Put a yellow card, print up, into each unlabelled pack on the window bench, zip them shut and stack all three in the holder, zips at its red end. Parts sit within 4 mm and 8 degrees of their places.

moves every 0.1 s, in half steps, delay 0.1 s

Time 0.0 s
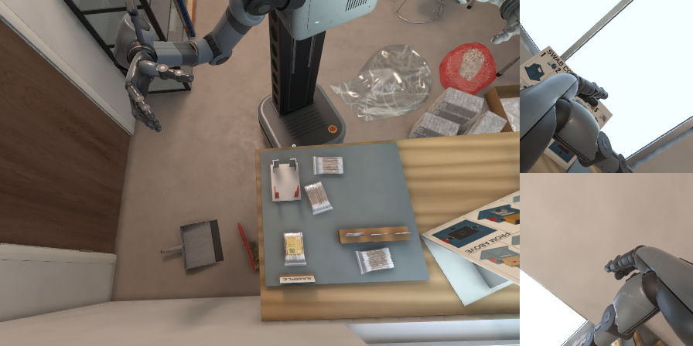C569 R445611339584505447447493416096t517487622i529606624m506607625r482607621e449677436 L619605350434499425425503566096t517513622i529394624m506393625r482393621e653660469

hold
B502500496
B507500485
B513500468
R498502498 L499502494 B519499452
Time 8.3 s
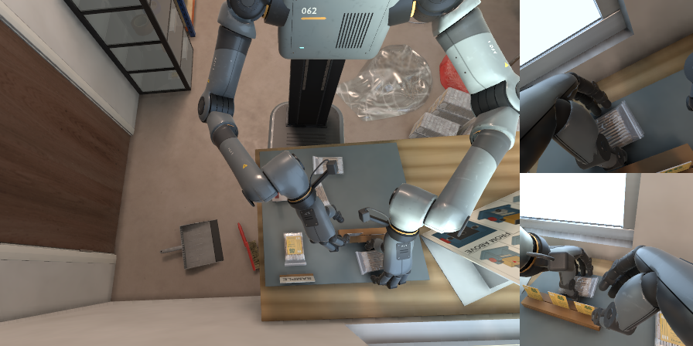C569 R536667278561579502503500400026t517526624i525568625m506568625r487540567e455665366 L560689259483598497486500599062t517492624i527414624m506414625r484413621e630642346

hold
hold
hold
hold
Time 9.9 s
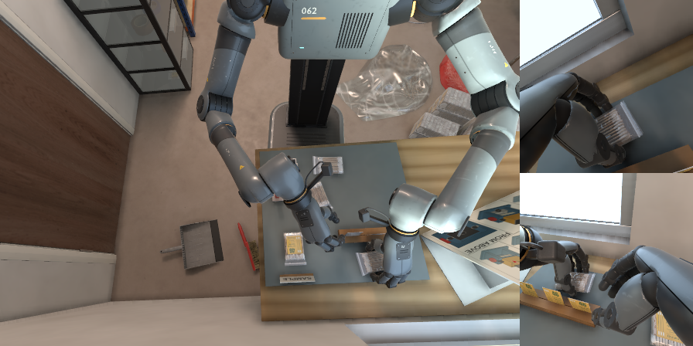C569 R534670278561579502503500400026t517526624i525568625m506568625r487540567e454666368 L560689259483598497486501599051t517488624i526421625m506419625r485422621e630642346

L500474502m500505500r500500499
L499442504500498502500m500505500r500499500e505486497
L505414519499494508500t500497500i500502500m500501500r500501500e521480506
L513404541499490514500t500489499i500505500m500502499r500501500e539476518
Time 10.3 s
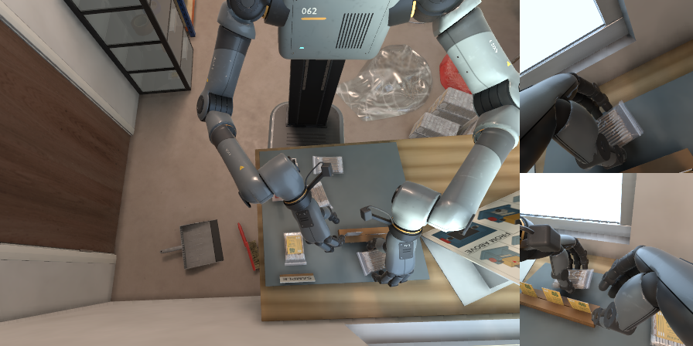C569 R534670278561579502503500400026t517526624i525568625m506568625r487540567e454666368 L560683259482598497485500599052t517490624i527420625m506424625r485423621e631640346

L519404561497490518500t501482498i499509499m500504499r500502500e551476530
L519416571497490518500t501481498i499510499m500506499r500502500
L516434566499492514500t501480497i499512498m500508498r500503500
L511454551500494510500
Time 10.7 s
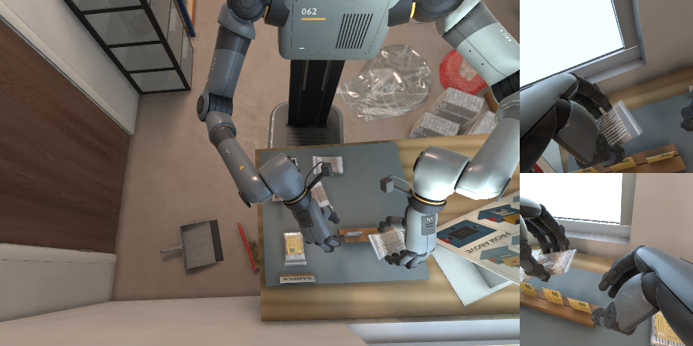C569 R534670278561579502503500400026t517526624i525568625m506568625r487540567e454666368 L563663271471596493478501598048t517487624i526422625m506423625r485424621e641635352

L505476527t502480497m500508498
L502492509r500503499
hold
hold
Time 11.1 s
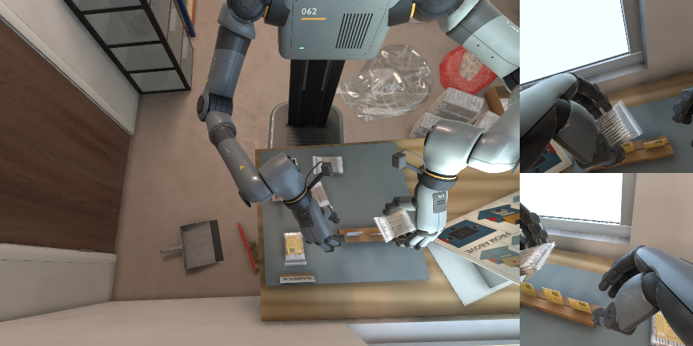C569 R534670278561579502503500400026t517526624i525568625m506568625r487540567e454666368 L564657278468594492475500597048t517488624i526423624m506424625r485425621e646633356

R523510498t500504500i500497500m500497500
R546520494t500505500i500495500m500495500
R556528492t500501500i500499500m500499500
R552534494t500506499i500497500m500497499r500500499e536510494
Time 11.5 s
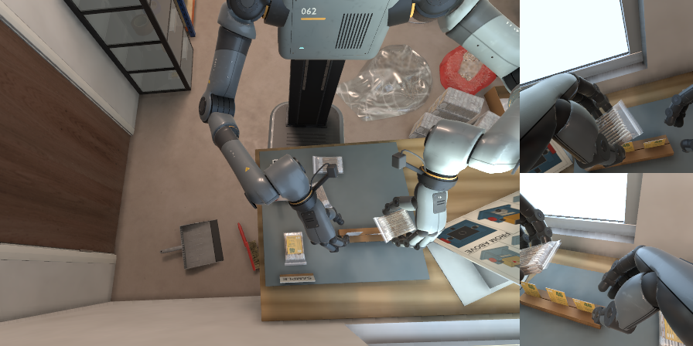C569 R538672277561579502503500400021t517528624i525566625m506566625r487540567e457666367 L564657278468594492475500597048t517488624i526423624m506424625r485425621e646633356

R535538498t500502500m500498500r500499500
R520532502t500505499i500497499m500497499r500500499
R508520501t500499500i500499500m500500501r500500501
Rm500500501
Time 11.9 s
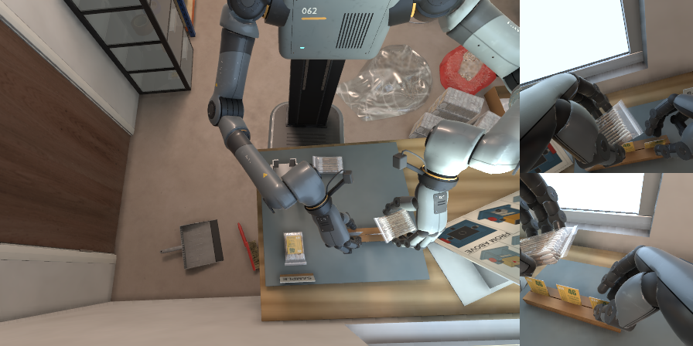C569 R547679277561579502503500400014t517532623i525563624m506563624r487540566e462668366 L564657278468594492475500597048t517488624i526423624m506424625r485425621e646633356

Rm500501500
Rm500500499
Rt500502500i500497500m500496499
R498500500t500504500i499495500m500495500
R500502500i499494500
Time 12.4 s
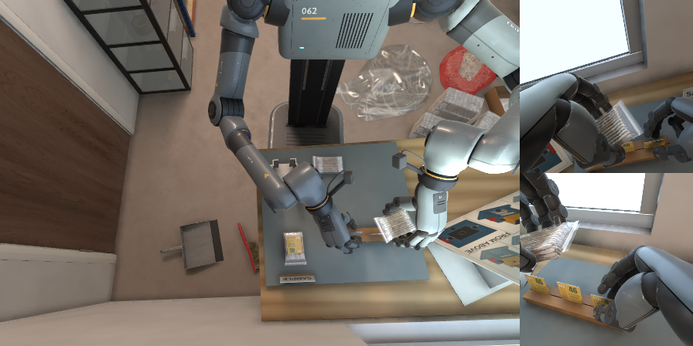C569 R547680277561579502503500400015t517531623i525562625m506562624r487540567e462669366 L564657278468594492475500597048t517488624i526423624m506424625r485425621e646633356

R500502500t500504500i499494500m500495500
Rt500503500i499494500m500495500
Rt500503500i499494499m500495500
Rt500504500m500495500
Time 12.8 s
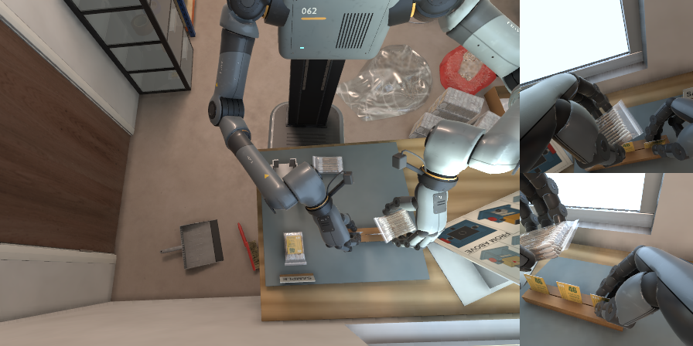C569 R547681276561579502503500400002t517536623i524554625m506555625r487540567e462669367 L564657278468594492475500597048t517488624i526423624m506424625r485425621e646633356

Ri500499500m500499500
Rt500504500m500501500
Rt500505498i500496499m500496498r500500499
R500496500t501511496i499492497m500492496r500500497
R498474500502502500500t502516493i499489495m500489494
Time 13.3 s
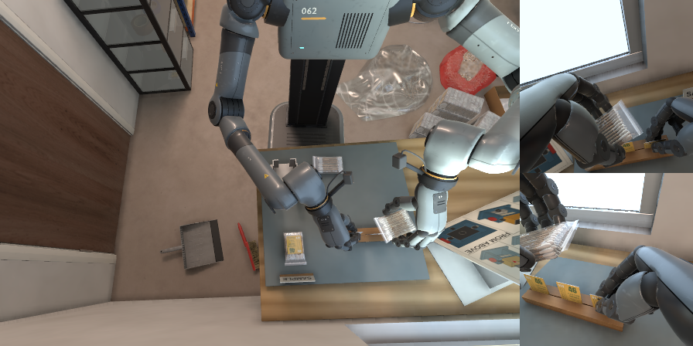C569 R547680276561579502503500400000t517539624i524553625m506554625r487540567e462669366 L564657278468594492475500597048t517488624i526423624m506424625r485425621e646633356

R489448502508506501500m500490495r500500497
R458436506524522504500t502516494r500500497e488474479
R429440511540540505500r500500497e484468477
R416452513548548503500m500492496r500500497e482466478
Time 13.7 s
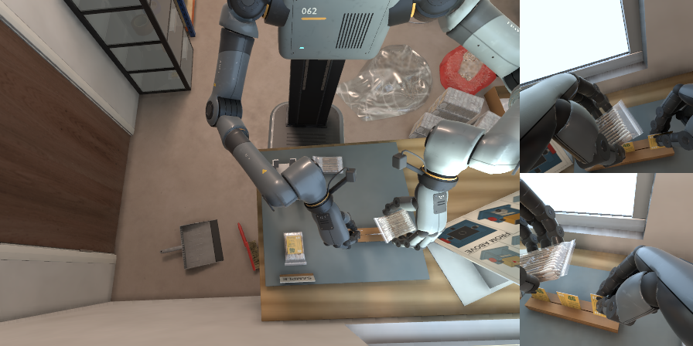C569 R541670277560580504491512401000t517540623i524552624m506551624r487540563e460663362 L564657278467594492475500597048t517488624i526423624m506424625r485425621e646633356

R417462511551550497500e486468479 L495500503
R419470511552552492500r500500497e488476486 L475502512500498502500
R422476514552552485500e491484492 L450504525499498504500
R422480514549552479500e480486500 L426506539497496506500
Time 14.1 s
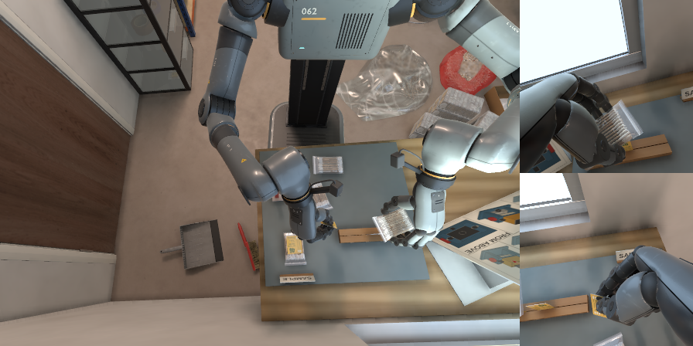C569 R526663280565575510462543418000t517540623i524552624m506551624r487540560e457659360 L562657279467594492475500597048t517488624i526423624m506424625r485425621e645633355

R420482515546552472500i499490496r500501498e455480510 L405508549496494509500
R417484519543552465500e436480525 L397508552496492511500
R414484523538552460500e440496540 L396508554496492511500
R411484528530550457500t503516494r500502499e449518556 L398510556496494511500
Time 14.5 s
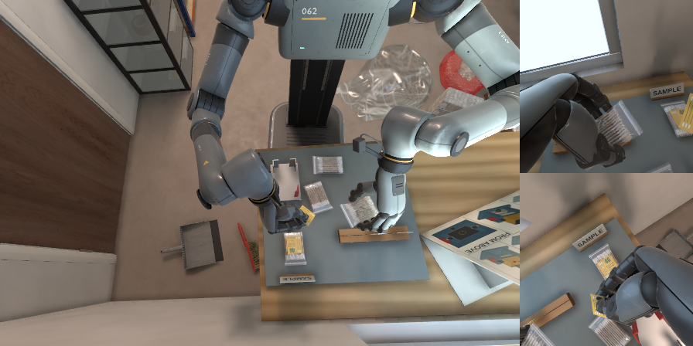C569 R510658283582557504450575456000t517540623i524552624m506551624r487541557e449656362 L544659288461591488471500596048t517488624i526423624m506424625r485425621e636637349

R414486535524546458500e448524570 L403508553496494511500
R452496538514534468500e463528564 L419506544497496507500
R493506535508522479500 L437504533499498504500
R512508521 L468504518500498502500
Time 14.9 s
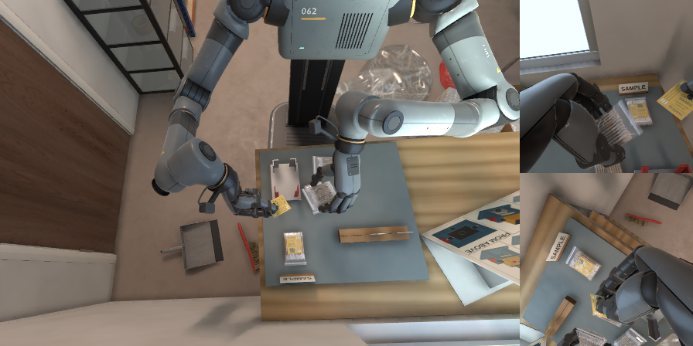C569 R494655290593531481466593487000t517540623i524552625m506551624r486543556e438662378 L521661300455588484466500594048t517488624i526423624m506424625r485425621e619643341

R509504506
hold
hold
R504498499500496502500
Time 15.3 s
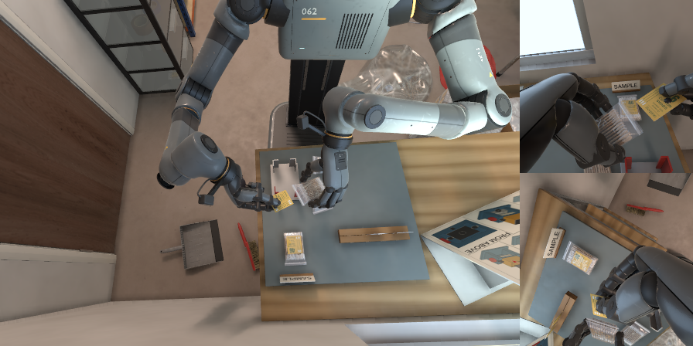C569 R496656292594529480468594489000t517540623i524552625m506551624r486543556e438663379 L519661301455588483465500594048t517488624i526423624m506424625r485425621e618643340

R513496498501492506500
R516496499502492511500m500493497 L500500500
R516496499500492510500
hold
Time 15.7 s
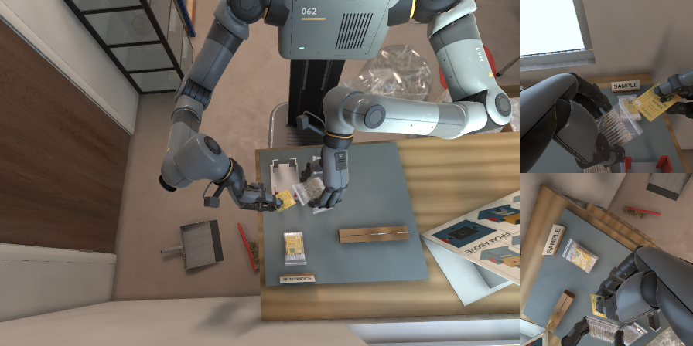C569 R498655292593534484464592488000t517540623i524552625m506551624r486543556e439660375 L519661301455588483465500594048t517488624i526423624m506424625r485425621e618643340

R502498500
hold
hold
hold
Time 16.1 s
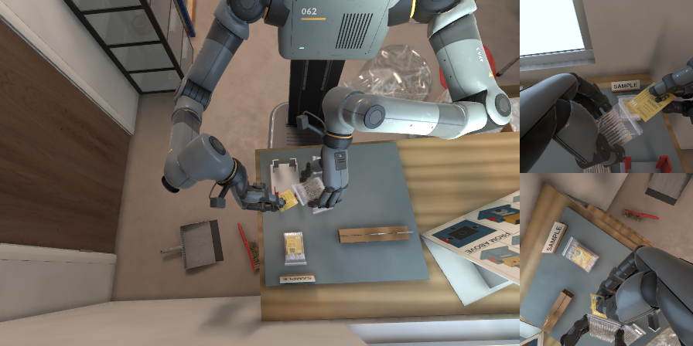C569 R499655292593535486463592487000t517540623i524552625m506551625r486543556e439660375 L519661301455588483465500594048t517488624i526423624m506424625r485425621e618643340

hold
R502500500
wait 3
R506500501502498500500
R510502502504496501500
R510502502
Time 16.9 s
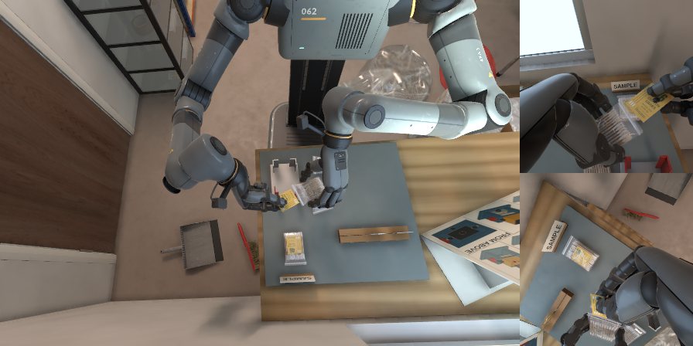C569 R500655292593535487463592487000t517540623i524552625m506551625r486543556e439660374 L519661301455588483465500594048t517488624i526423624m506424625r485425621e618643340

R506500503
R505500505
R507500505
R509498504496498501500
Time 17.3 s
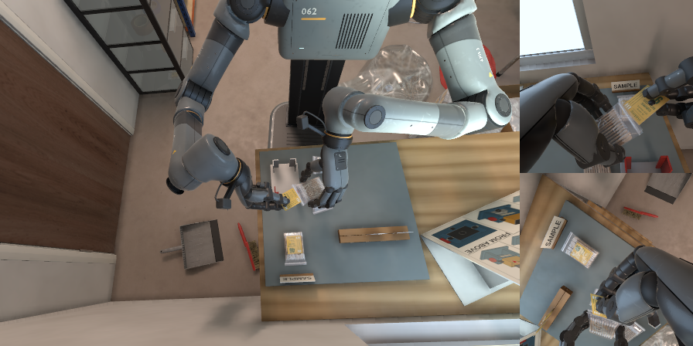C569 R501655293593535488463592488000t517540623i524552625m506551625r486543556e440660374 L519661301455588483465500594048t517488624i526423624m506424625r485425621e618643340

R511494504491496502500
R511494506491498504500
R511496506493500507500
R511498506495500507500
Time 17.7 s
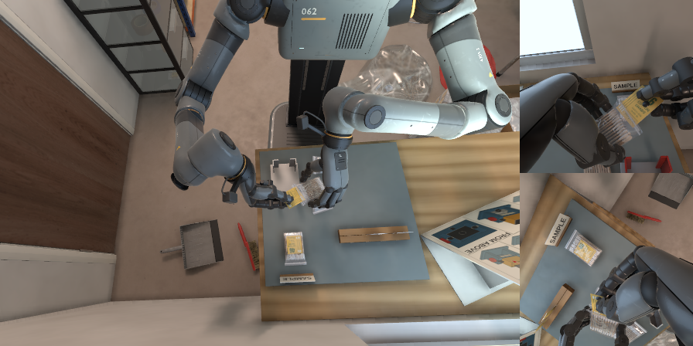C569 R504655294592538487460590482000t517540623i524552625m506551625r486543556e439660374 L519661301455588483465500594048t517488624i526423624m506424625r485425621e618643340

R511500506497504506500
R508502510497510504500
R508504512498516502500
R506502511498516500500
